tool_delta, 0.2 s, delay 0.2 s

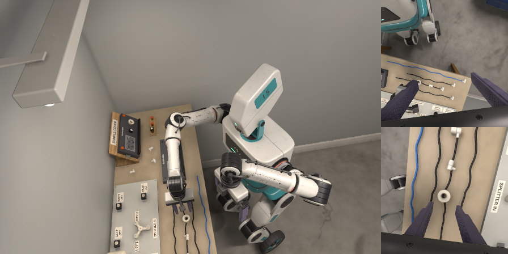R -176 1307 604, 0 100 1, -99 1 -13, 54. L 44 988 475, 0 100 0, 51 0 -86, 128. Base. Camera 1384, -8 75 66, 99 11 0

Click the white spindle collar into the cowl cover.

R518499526499501501500 L500500500500500500500 B500500500
